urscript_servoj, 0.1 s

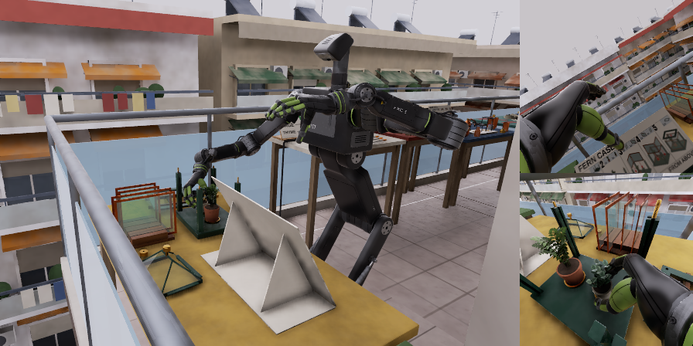R joints 34 33 -35 75 77 -47 10, 571 -145 65, -10 63 -77, 99 17 1, 49, tips 15 15 125, 24 79 126, 7 79 125, -10 41 62, -21 40 57. L joints 75 83 -55 110 83 -35 21, 535 331 441, 54 -31 -78, -78 16 -60, 96, tips 15 12 123, 21 -106 124, 4 -106 125, -13 -107 122, -28 -104 102. Torso joints 457. Base. Camera 1129 1118 609, -53 -80 -29, -84 54 3
servoj([0.5923, 0.5700, -0.6152, 1.3064, 1.3373, -0.8240, 0.1757]) # right
rq_move(125) # right
set_thumb([0.015, 0.015, 0.125]) # right
set_index([0.024, 0.079, 0.126]) # right
set_middle([0.007, 0.079, 0.125]) # right
set_ring([-0.010, 0.041, 0.062]) # right
set_little([-0.021, 0.040, 0.057]) # right
servoj([1.3113, 1.4453, -0.9636, 1.9250, 1.4553, -0.6181, 0.3662]) # left
rq_move(0) # left
set_thumb([0.015, 0.012, 0.123]) # left
set_index([0.021, -0.106, 0.124]) # left
set_middle([0.004, -0.106, 0.125]) # left
set_ring([-0.013, -0.107, 0.122]) # left
set_little([-0.028, -0.104, 0.102]) # left
set_torso([0.457])
set_base([0.000, 0.000, 0.0000])

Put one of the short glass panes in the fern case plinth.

servoj([0.5893, 0.6095, -0.5972, 1.3430, 1.3577, -0.8497, 0.1848]) # right
rq_move(127) # right
set_middle([0.007, 0.078, 0.125]) # right
set_ring([-0.010, 0.041, 0.064]) # right
set_little([-0.021, 0.040, 0.059]) # right
servoj([1.3113, 1.4454, -0.9635, 1.9258, 1.4547, -0.6183, 0.3670]) # left
set_base([0.000, 0.000, 0.0002])
